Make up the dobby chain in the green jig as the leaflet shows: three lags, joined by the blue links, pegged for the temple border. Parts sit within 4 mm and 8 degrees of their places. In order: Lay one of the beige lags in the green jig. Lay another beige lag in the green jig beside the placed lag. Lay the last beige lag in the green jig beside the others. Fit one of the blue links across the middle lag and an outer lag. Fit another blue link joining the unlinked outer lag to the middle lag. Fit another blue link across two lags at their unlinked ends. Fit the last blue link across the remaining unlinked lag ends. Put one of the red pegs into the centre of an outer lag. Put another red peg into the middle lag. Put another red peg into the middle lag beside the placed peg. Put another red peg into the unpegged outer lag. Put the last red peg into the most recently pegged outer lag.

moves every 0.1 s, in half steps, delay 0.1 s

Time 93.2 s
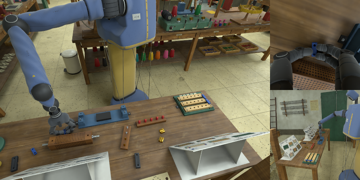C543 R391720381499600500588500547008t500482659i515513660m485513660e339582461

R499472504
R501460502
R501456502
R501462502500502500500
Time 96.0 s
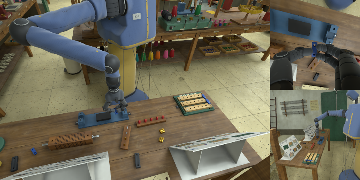C543 R474692403499600500593501538008t500482659i515513661m485513660e375575424

R612494530
R612496530501504498500
R612496532
R613496533501504498500
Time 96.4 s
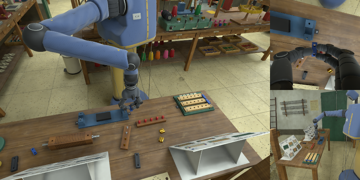C543 R498691409499600500594500535008t500482659i515513661m485513660e396576412

R612498532
R612498530500504500500
R612498530
R610498529500502500500
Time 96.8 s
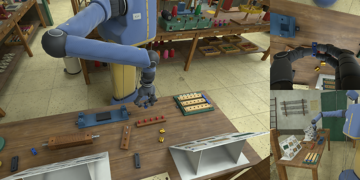C543 R522692415500600500594500533008t500482659i515513661m485513660e420578403

R610498529499504498500
R612498530499504498500
R612500532
R612502530501502498500
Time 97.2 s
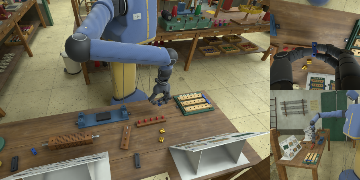C543 R545692420500600500595500531008t500482659i515513661m485513660e445580399

R610504529501504498500
R610508529498504499500
R610514529498504499500e636408512
R608520529e633410517
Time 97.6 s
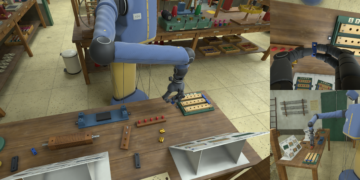C543 R569694426499600501596500528008t500482659i515513661m485513660e469583399

R608522523499504498500
R590536521
R560542514501502498500
R533538508
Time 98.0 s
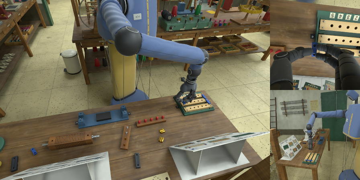C543 R590700431499600500597501526008t500482659i515513661m485513660e494574403

R513528504
R503514503
hold
hold
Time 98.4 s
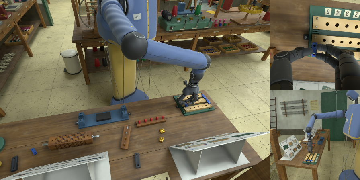C543 R595707432500600501597500526008t500482659i515513661m485513660e499579405

Rm500495497
R499500502
R499506502498500499500
R499512504
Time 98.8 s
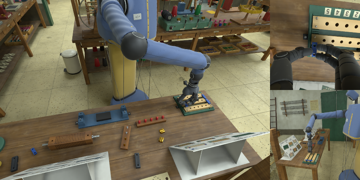C543 R595707432500600500597500526008t500482659i515513661m485513660e499580405

R501514504
R501514502
R501514502e506508502
R499512504
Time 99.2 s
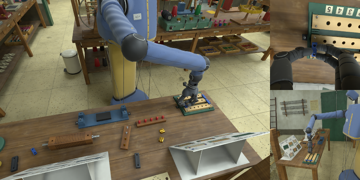C543 R595710432500600500597500526008t500482659i515513661m485513660e499582405

R499506504
hold
hold
hold
hold
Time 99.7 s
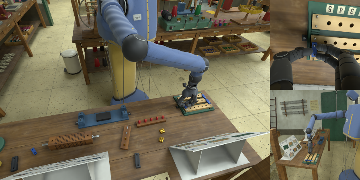C543 R595712432500600500597500526008t500482659i515513661m485513660e500582405

R499500502
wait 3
R499500504t500503499i500498499m500498499
Rt500499500i500499500m500500501
Rt500498500i500502500m500502500
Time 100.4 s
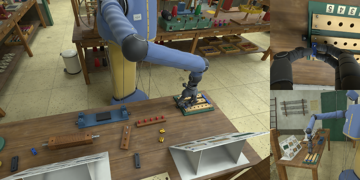C543 R595712432500600500597500526008t500482659i515513661m485513660e500582405

Rt500497500i500503500m500503500
R499498502t500496500i500504500m500504500
Rt500499500i500505500m500504500
Rt500501500i500503500
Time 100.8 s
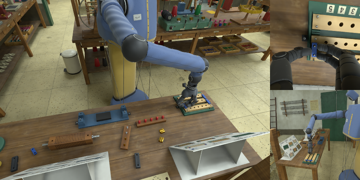C543 R594712432500600500597500526015t500478659i515516660m485516660e500582405

hold
R501486502t500495500i500507500m500508500
R499464502m500507500
R482444497500506500500
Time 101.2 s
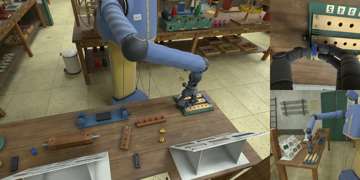C543 R595711432500600500597500526022t500477659i515521660m485521660e500582405

R454434486500512500500
R427440478500520500500e421468478
R405454469500524500500e400474478
R397470467502528501500e391484479
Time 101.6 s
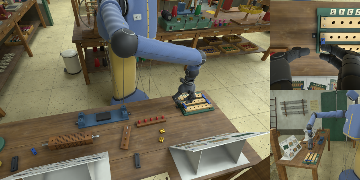C543 R583698428501600499599499515028t500474659i515525661m485525660e489575402

R397482467502528501500e390494483
R395484466501528502500e390496490
R393488465501528502500e387498493
R393492465499528502500
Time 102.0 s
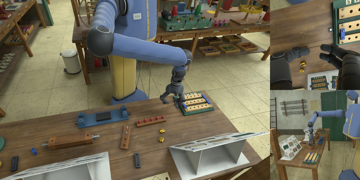C543 R561695420501600500600499495028t500474659i515525661m485525660e465572398

R395488462500528500500
R393500467502528501500
R393498465500528500500
R395498466499528502500e394496518
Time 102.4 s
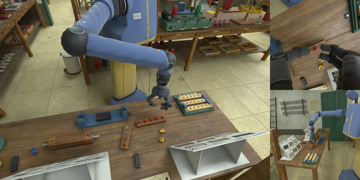C543 R538694412501600500597499474028t500474659i515525661m485525660e440573399

R393498465499528502500e395492522
R394496463499528502500
R392496465502528501500
R392498465502528501500
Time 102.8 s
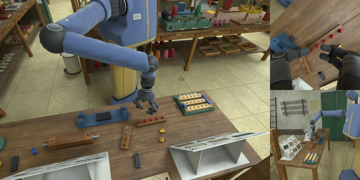C543 R515694404501600500589499455028t500474659i515525661m485525660e417572404

R395498466499528502500e405502538
R394498463499530502500e404502542
R396496464500528500500e406504547
R393496465500528500500e405506551
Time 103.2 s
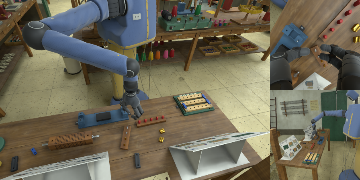C543 R493694396501600500577500437028t500474659i515525661m485525660e395573412

R393496465499528502500e418506548
R393498465499528502500e420510549
R394498463499530502500e426506551
R393498465499530502500
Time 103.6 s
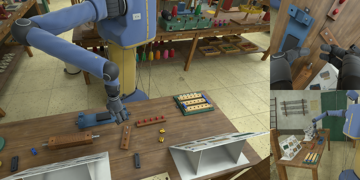C543 R470694388501600500563500422028t500474659i515525661m485525660e376574423

R393496465499528502500
R393496465500528500500
R393498465498528499500
R395498466498528501500
